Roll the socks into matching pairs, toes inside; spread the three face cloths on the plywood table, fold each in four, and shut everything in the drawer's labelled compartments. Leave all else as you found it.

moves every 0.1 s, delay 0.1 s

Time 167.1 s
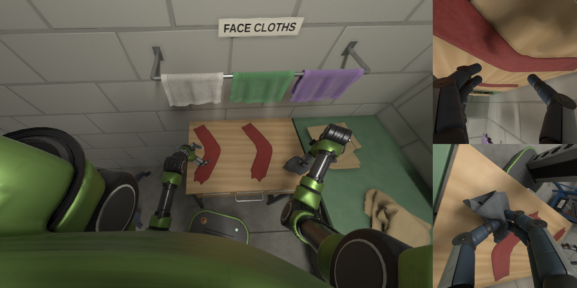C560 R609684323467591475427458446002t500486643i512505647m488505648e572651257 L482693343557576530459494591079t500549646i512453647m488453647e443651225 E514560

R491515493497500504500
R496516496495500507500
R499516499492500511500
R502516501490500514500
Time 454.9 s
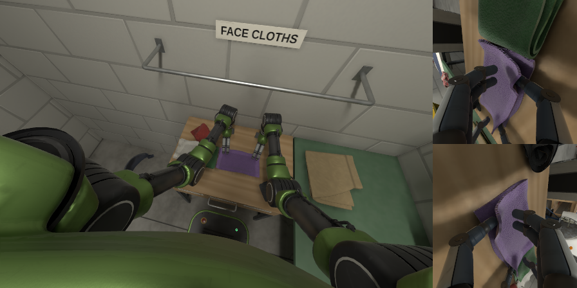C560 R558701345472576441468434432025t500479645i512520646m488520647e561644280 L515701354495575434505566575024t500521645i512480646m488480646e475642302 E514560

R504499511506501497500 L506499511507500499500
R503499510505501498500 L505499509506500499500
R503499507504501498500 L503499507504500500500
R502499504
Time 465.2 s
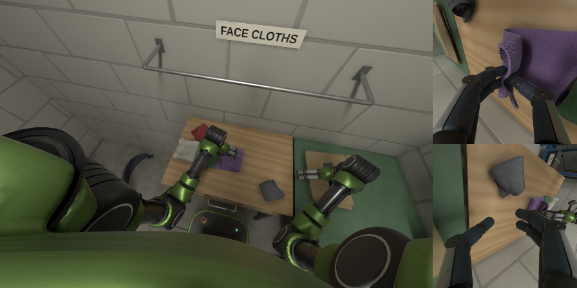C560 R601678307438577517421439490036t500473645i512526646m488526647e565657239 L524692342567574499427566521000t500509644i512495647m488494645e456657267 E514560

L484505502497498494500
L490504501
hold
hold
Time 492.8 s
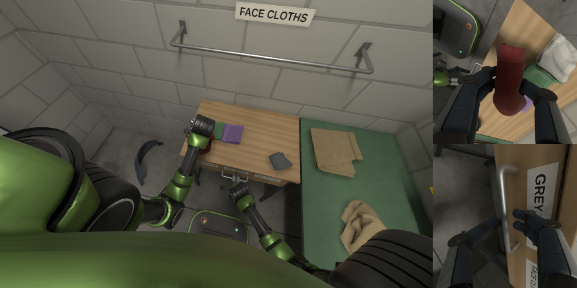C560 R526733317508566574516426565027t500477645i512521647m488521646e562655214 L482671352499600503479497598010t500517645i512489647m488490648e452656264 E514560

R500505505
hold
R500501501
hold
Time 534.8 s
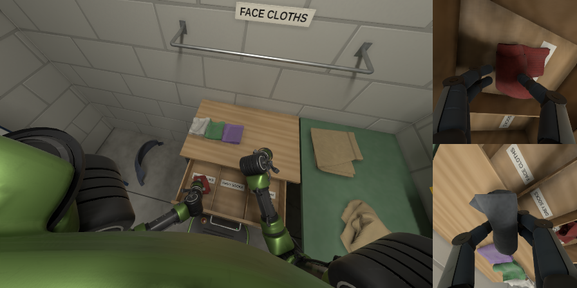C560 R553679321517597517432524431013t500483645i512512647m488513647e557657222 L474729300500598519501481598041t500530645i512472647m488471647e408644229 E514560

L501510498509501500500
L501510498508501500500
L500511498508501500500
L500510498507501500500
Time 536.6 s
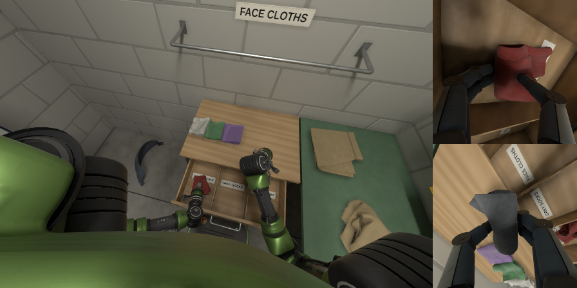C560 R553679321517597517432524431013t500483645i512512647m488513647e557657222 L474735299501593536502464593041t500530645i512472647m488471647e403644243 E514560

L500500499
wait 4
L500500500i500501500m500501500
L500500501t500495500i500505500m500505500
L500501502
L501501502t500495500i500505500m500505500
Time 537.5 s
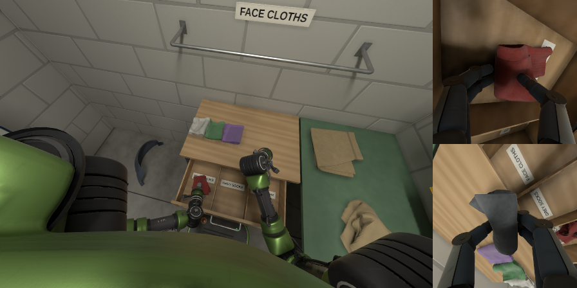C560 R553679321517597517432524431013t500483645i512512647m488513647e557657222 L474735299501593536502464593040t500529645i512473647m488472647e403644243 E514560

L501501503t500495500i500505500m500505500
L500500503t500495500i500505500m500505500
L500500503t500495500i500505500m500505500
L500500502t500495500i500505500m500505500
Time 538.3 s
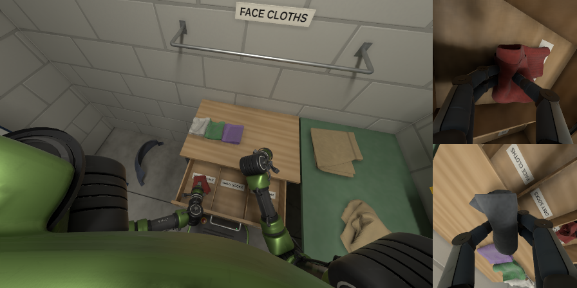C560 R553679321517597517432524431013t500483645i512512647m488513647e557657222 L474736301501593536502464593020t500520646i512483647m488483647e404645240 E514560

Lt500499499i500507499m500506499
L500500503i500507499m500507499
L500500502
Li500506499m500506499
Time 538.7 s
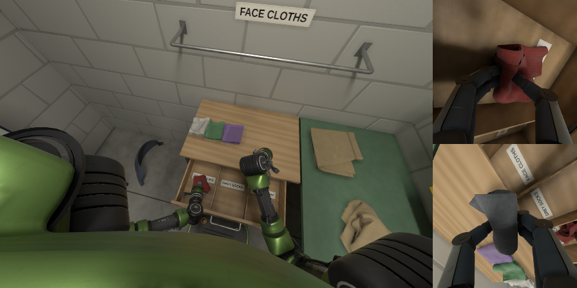C560 R553679321517597517432524431013t500483645i512512647m488513647e557657222 L474735302501593536502464593016t500519646i512487647m488486647e405645238 E514560

Lt500498499i500506499m500506499
Li500506499m500506499
Li500506499
Lt500498499i500506499m500506499
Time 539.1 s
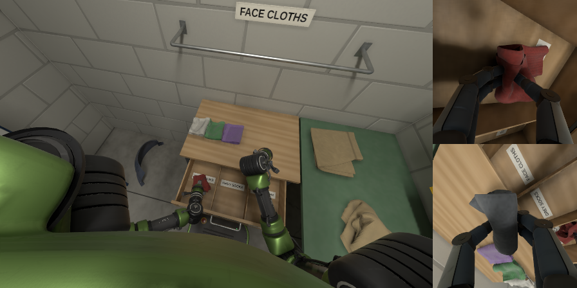C560 R553679321517597517432524431013t500483645i512512647m488513647e557657222 L474735303501593536502464593014t500523646i512491647m488491647e405645238 E514560

Li500507499m500506499
Li500507499m500506499
Lt500498499i500507499m500506499
Lt500494498i500505498m500504498
Lt500485496i500510495m500509496
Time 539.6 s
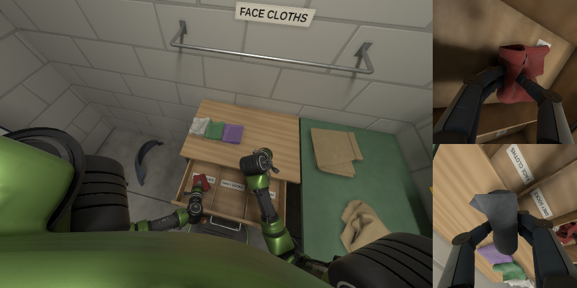C560 R553679321517597517432524431013t500483645i512512647m488513647e557657222 L474735303501593536502464593013t500526646i512495648m488495647e405645238 E514560

Lt500478492i500515492m500514493
Lt500477491i500516491m500515492
L500497500499500500500
L500494501498500500500
L500491502497500500500
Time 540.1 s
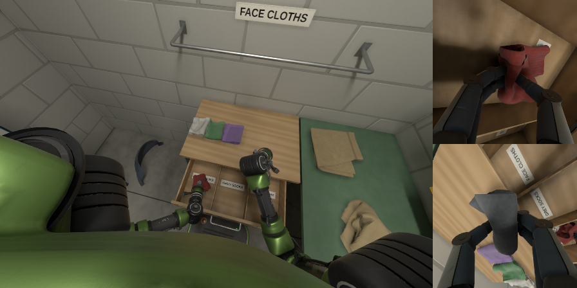C560 R553679321517597517432524431013t500483645i512512647m488513647e557657222 L474735303501593536502464593009t500523645i512496647m488496646e405645238 E514560

L500488504497500500500
L501486505496500500500
L501486506496500500500
L501486506496500500500
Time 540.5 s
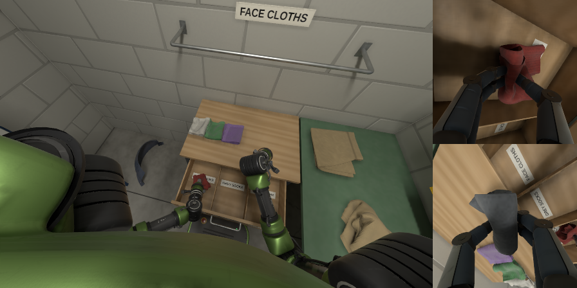C560 R553679321517597517432524431013t500483645i512512647m488513647e557657222 L474732304501595532502468595009t500522645i512496647m488496646e406644233 E514560

L501485507496501500500
L501485508496501500500
L501485510
L502485511498500500500
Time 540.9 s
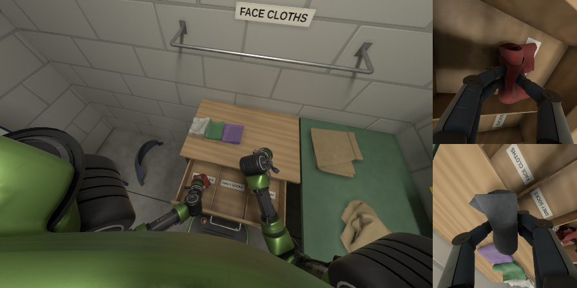C560 R553679321517597517432524431013t500483645i512512647m488513647e557657222 L474727306501596527502473596009t500522645i512496647m488496646e409644228 E514560

L502485513497500500500
L503485514497500500500
L503485515497500500500
L503486515
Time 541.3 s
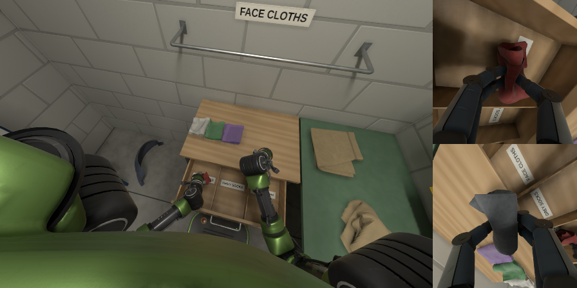C560 R553679321517597517432524431013t500483645i512512647m488513647e557657222 L475723310501597525502475597009t500522645i512496647m488496646e414645224 E514560

L503487514498500500500i500516492
L502489512
L502492509
L501495505499500501500
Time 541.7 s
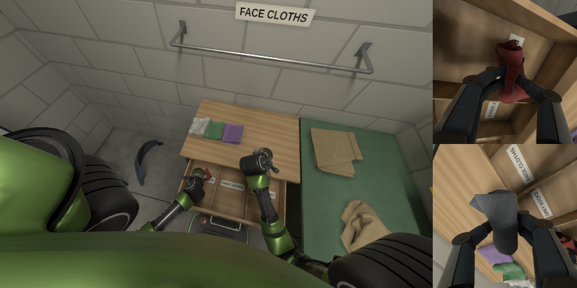C560 R552679321517597517432524431013t500483645i512512647m488513647e557657222 L476718315501598522502478598009t500522645i512496647m488496646e419647223 E514560

hold
hold
hold
hold
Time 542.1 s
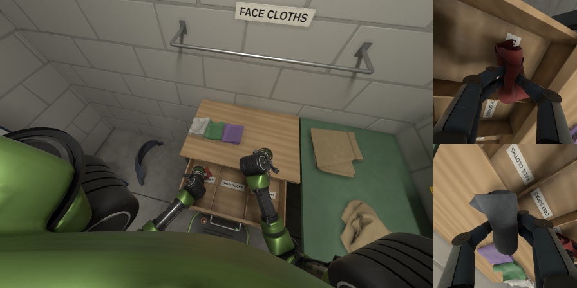C560 R552679321517597517432524431013t500483645i512512647m488513647e557657222 L476717316500598521502479598009t500522645i512495647m488496646e420647224 E514560

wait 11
L500502497
L500504495499500500500
L500507493498500500500
L500509491497500499500
L500511489
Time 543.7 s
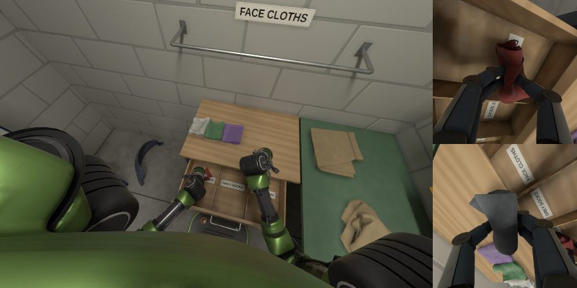C560 R552679321517597517432524431013t500483645i512512647m488513647e557657222 L476718315500598519502481598009t500522645i512495647m488496646e420647224 E514560

L500511488497500500500
L500510488497500500500
L500509488497500500500
L500509488496500500500
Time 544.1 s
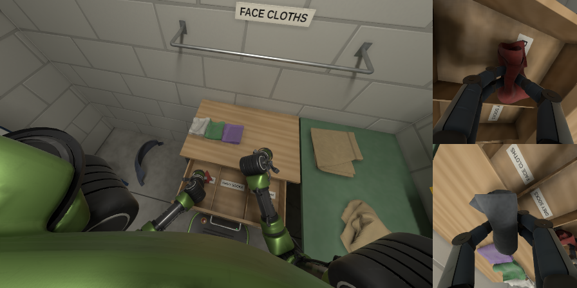C560 R552679321517597517432524431013t500483645i512512647m488513647e557657222 L476722311501599516502484599009t500522645i512495647m488496646e419647224 E514560

L500509487495501500500
L500508486492501500500
L500508485490500500500
L500507484489500500500
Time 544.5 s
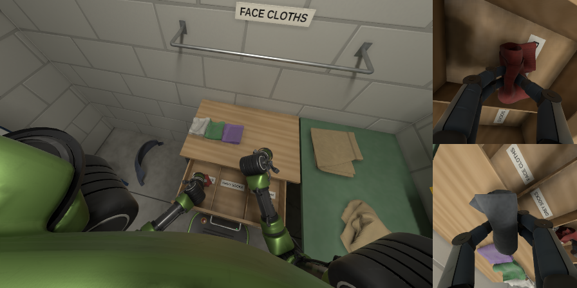C560 R552679321517597517432524431013t500483645i512512647m488513647e557657222 L476725307501600510503490600009t500522645i512495647m488496646e418646224 E514560

L500507484489500500500
L500507484488500500500
L500506485488500501500
L500506487488500501500
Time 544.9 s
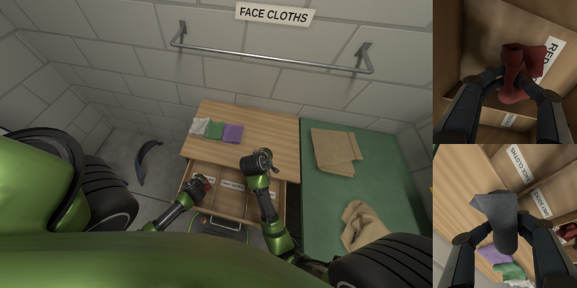C560 R552679321517597517432524431013t500483645i512512647m488513647e557657222 L476728301501600496502503600009t500521645i512495647m488495647e419647224 E514560

L500505490488500501500
L500505494488500500500t500481493
L501505497487501500500
L500505499486501500500
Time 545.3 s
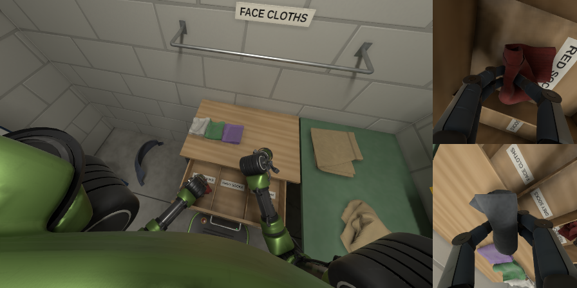C560 R552679321517597517432524431013t500483645i512512647m488513647e557657222 L476730298500599483502517598009t500521644i512495648m488495647e423648225 E514560

L501504501486500500500
L500504502486500500500
L500504502486500500500
L500504502486500500500
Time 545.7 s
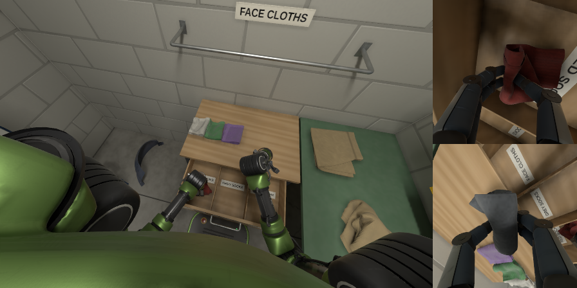C560 R552679321517597517432524431013t500483645i512512647m488513647e557657222 L476731298500595467502533594009t500521644i512494648m488495647e430651228 E514560

L501504502485500501500
L501504503485500501500
L501504504486500501500
L501504503487500500500
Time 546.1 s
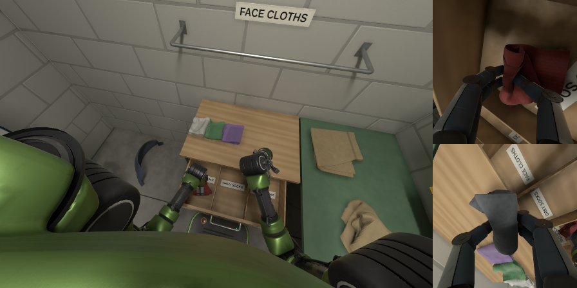C560 R552679321517597517432524431013t500483645i512512647m488513647e557657222 L476732299499588452502548588009t500520644i512494648m488494647e437654235 E514560

L501503503488500500500
L501503502489500500500
L500503502492500500500
L500502501495501500500
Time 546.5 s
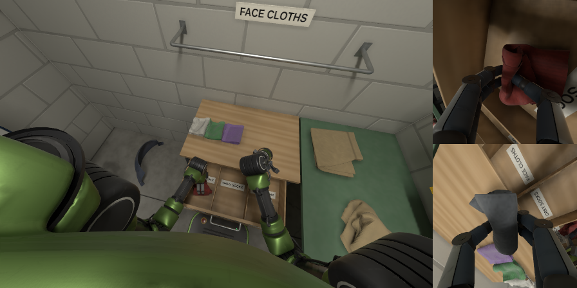C560 R552679321517597517432524431013t500483645i512512647m488513647e557657222 L476733300499581441502559581008t500518643i512492649m488493648e442656242 E514560

hold
hold
hold
hold
hold
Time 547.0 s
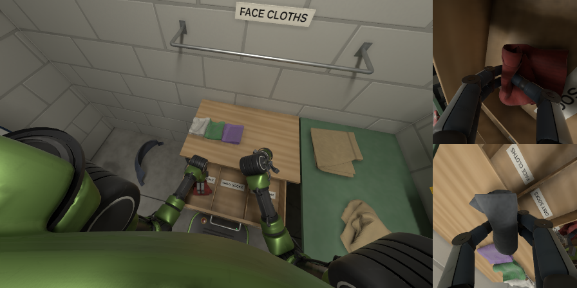C560 R552679321517597517432524431013t500483645i512512647m488513647e557657222 L476733300499579438503562579008t500518643i512492649m488493648e443656244 E514560

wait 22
L500499498
L500497499500499501500
L500493500
L500490501
L500488503
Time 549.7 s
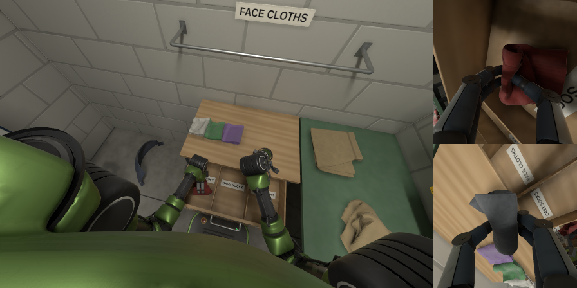C560 R552679321517597517432524431013t500483645i512512647m488513647e557657222 L476731301499579438502562579009t500518643i512492649m488493648e443656244 E514560

L500487504
L500488505501500500500
L500489505
L500491505
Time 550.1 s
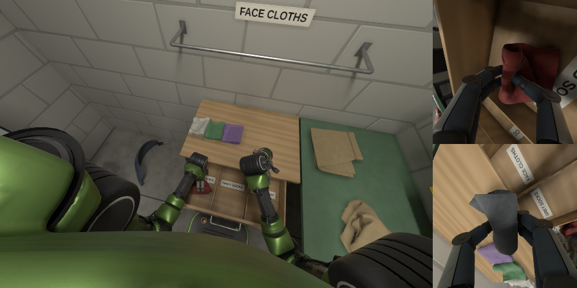C560 R552679321517597517432524431013t500483645i512512647m488513647e557657222 L476727302499579439501561579009t500519643i512492649m488493648e443656244 E514560

L500493504
hold
hold
L500499499501500500500
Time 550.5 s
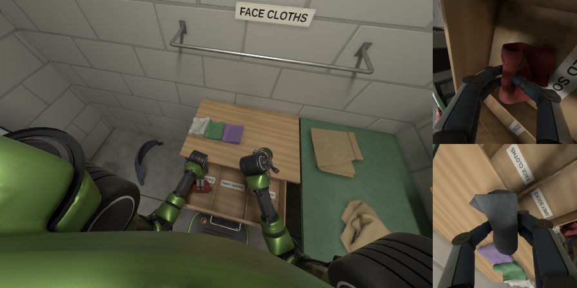C560 R552679321517597517432524431013t500483645i512512647m488513647e557657222 L476725304499579439501561579009t500519643i512492649m488493648e443656245 E514560

L500499499
hold
hold
hold
L500502501499500500500
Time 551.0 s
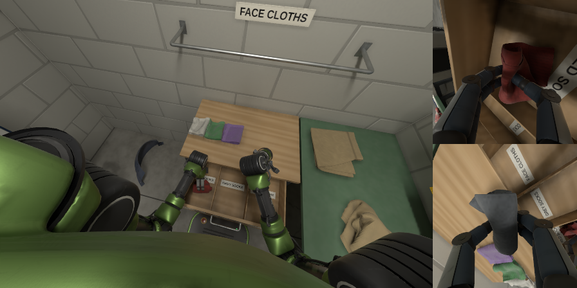C560 R552679321517597517432524431013t500483645i512512647m488513647e557657222 L476725304499580440501560580009t500519643i512492649m488493648e443656245 E514560

L500504502498500500500
L500506504
L499507506
L499506509501501500500
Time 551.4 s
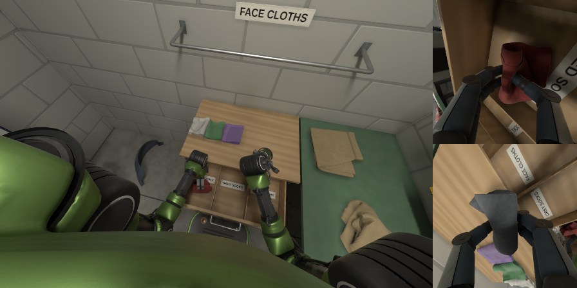C560 R552679321517597517432524431013t500483645i512512647m488513647e557657222 L476727304499579438501562579009t500519643i512492649m488493648e444656246 E514560

L499505511503501500500
L499504511505500500500
L499505510506500500500
L500505509507500500500
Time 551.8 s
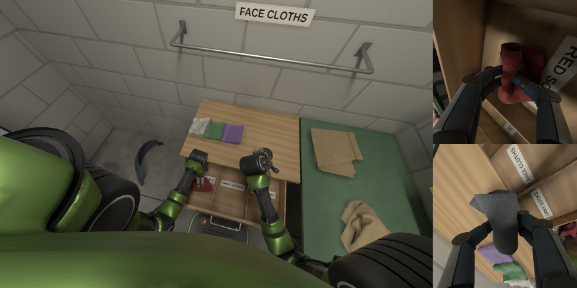C560 R552679321517597517432524431013t500483645i512512647m488513647e557657222 L476729308499581441502559581009t500519643i512492649m488493648e445657248 E514560

L500506507508500500500
L500506505508500500500
L499505503506500500500
L500503501504500499500
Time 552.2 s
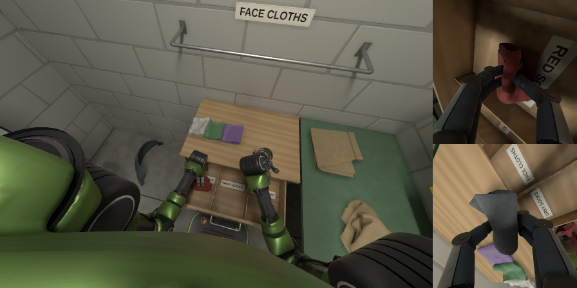C560 R552679321517597517432524431013t500483645i512512647m488513647e557657222 L476731311498585447502553585009t500519644i512493648m488493647e444656247 E514560

hold
L500501500
hold
hold
hold
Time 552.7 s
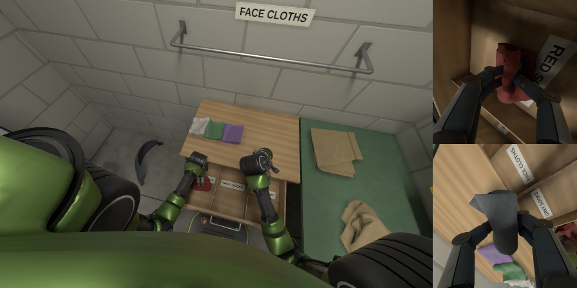C560 R552679321517597517432524431013t500483645i512512647m488513647e557657222 L476732312499587450502550587009t500519644i512493648m488493647e444656246 E514560

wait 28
L500499498t500485495i500517492m500515493
L500498497t500493498i500504495m500503496
L500498497t500503501i500489498m500488499
L500498497t500507501i500483498m500482499
L500498496t500508502i500483499m500482500
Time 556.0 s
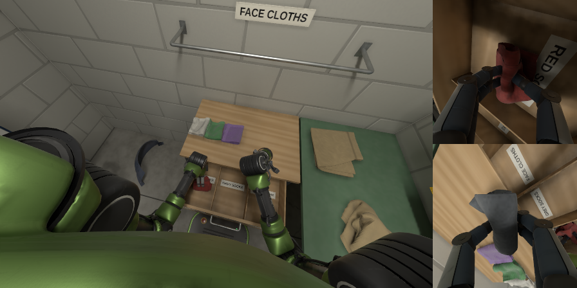C560 R552679321517597517432524431013t500483645i512512647m488513647e557657222 L476731311499587450502550587012t500520644i512490647m488490647e444656245 E514560

L500498496t500507501i500487499
L500497496t500505501i500495500m500495500
L500497497i500500501m500500501
L500497499i500502501m500502500
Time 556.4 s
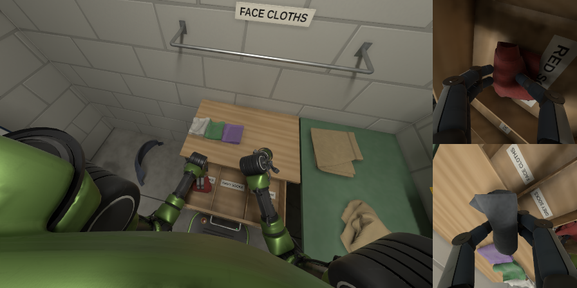C560 R552679321517597517432524431013t500483645i512512647m488513647e557657222 L476731310499587450502550587037t500527646i512473646m488473647e443656245 E514560

L500496501
L500493502501500500500t500499500
L500489503502500500500
L500486503502500501500t500498500
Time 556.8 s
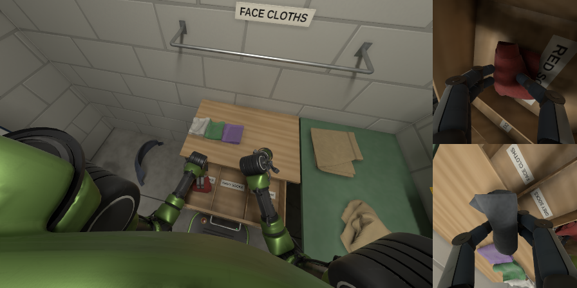C560 R552679321517597517432524431013t500483645i512512647m488513647e557657222 L476729311499587451502549587036t500528646i512475647m488475647e443656244 E514560

L500483503502500501500t500498500
L500481502504500500500
L500479501506500500500
L500476500508500500500
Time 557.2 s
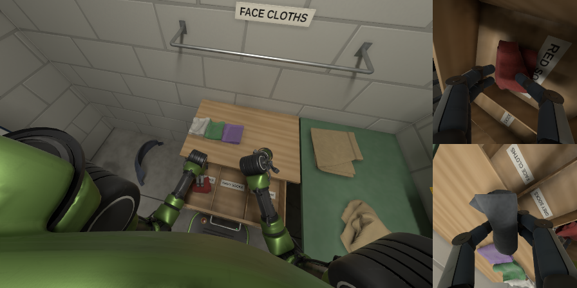C560 R552679321517597517432524431013t500483645i512512647m488513647e557657222 L476723312499589454502546589034t500526646i512475647m488475647e443656244 E514560

L499474499509500500500
L499472499509500500500
L500473499508500500500
L500476499507500500500
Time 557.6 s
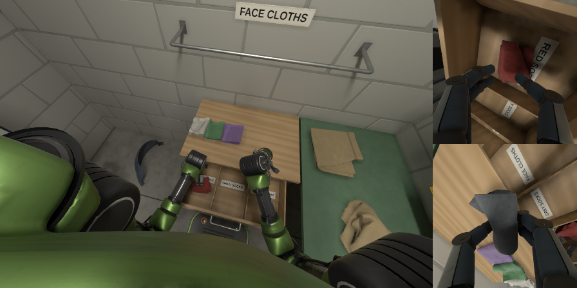C560 R552679321517597517432524431013t500483645i512512647m488513647e557657222 L476716312499592462502538592034t500526646i512475647m488475647e440655239 E514560

L500481499506500500500
L500488499
hold
hold
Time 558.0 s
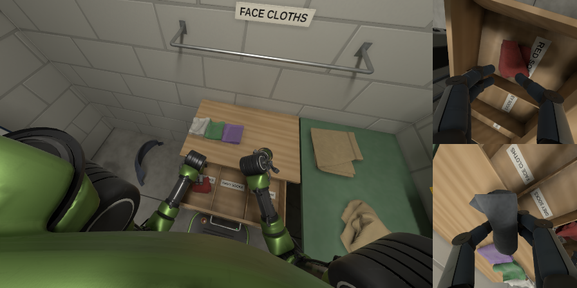C560 R552679321517597517432524431013t500483645i512512647m488513647e557657222 L476709312499595469502531595034t500526646i512475647m488475647e438654236 E514560

hold
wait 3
R493501496500498500500
R485502493500496500500
R475505488500494500500
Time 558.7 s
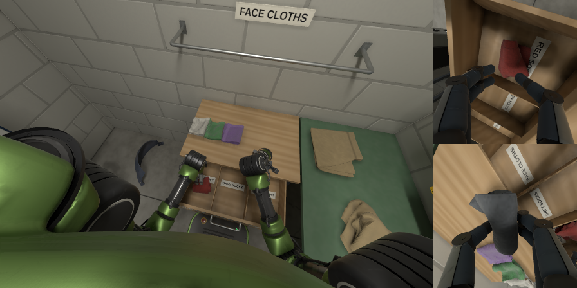C560 R551679320517597517433524430013t500483645i512512647m488513647e557657222 L476709312499595469502531595034t500526646i512475647m488475647e438654236 E514560

R469508485500493500500
R467512484500493500500
R467514484500492500500
R468516485500492500500
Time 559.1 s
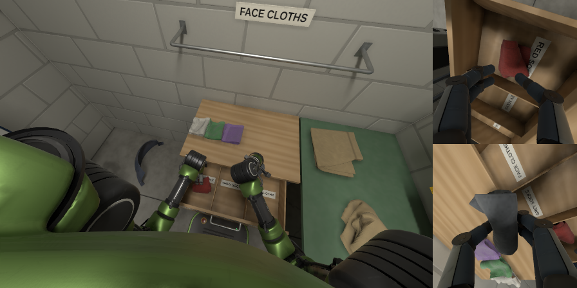C560 R542682316516597518438524425012t500483645i512512647m488513647e559656219 L476709312499595469502531595034t500526646i512475647m488475647e438654236 E514560

R469518485500492501500
R470522485500492501500
R471526486500492501500
R473529487500492500500
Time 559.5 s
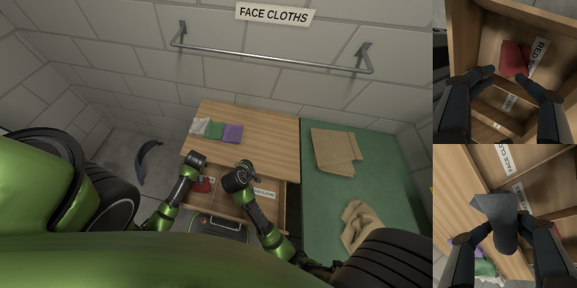C560 R532687312514597520444524421012t500483645i512512647m488513647e562656218 L476709312499595469502531595034t500526646i512475647m488475647e438654236 E514560

R476531488500492500500
R482531490500493500500
R489531492500495501500
R493530495500496501500
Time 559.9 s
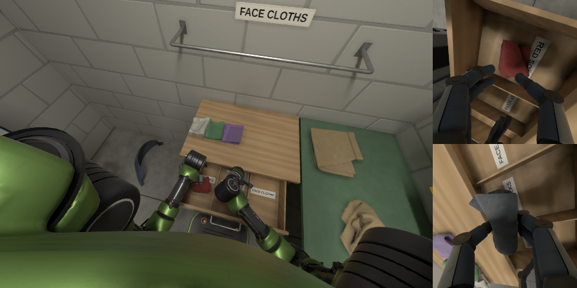C560 R524698308513597521451524416012t500483645i512512647m488513647e565656217 L476709312499595469502531595034t500526646i512475647m488475647e438654236 E514560

R496529496
R498527497
R499524497500499500500
R499519498
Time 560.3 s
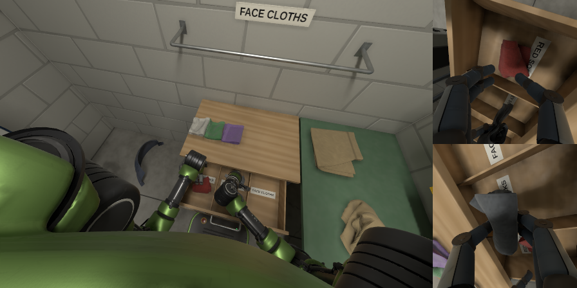C560 R522709307512597521454524415012t500483645i512512647m488513647e566655217 L476709312499595469502531595034t500526646i512475647m488475647e438654236 E514560

R499514499
R499508499
R500504499500499500500
hold
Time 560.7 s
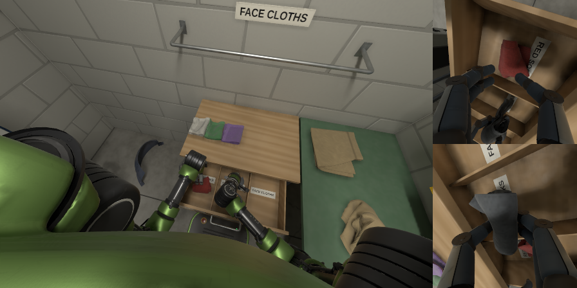C560 R522713307511597521454524415012t500483645i512512647m488513647e566655217 L476709312499595469502531595034t500526646i512475647m488475647e438654236 E514560

hold
hold
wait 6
R500503499502499499500
R500507498503499499500
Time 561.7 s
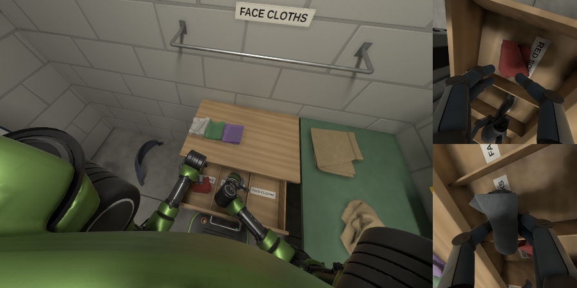C560 R522714306511597521455524414012t500483645i512512647m488513647e566655217 L476709312499595469502531595034t500526646i512475647m488475647e438654236 E514560

R500512497504498498500
R500515496505497498500
R500516495
R499515494
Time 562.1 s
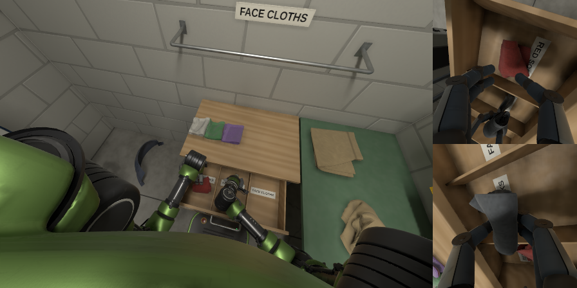C560 R522718306513596526457529414012t500483645i512512647m488513647e567655216 L476709312499595469502531595034t500526646i512475647m488475647e438654236 E514560

R498513493
R496511492
R495511490499499500500
R494510488498499501500
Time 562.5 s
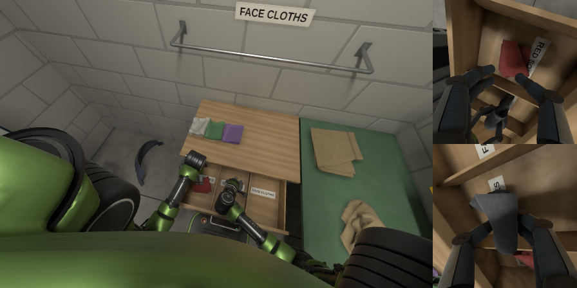C560 R521722304513595527458530414012t500483645i512512647m488513647e568655216 L476709312499595469502531595034t500526646i512475647m488475647e438654236 E514560

R494509488496500502500
R494509488494500503500
R494508489492500504500
R495508489490500504500
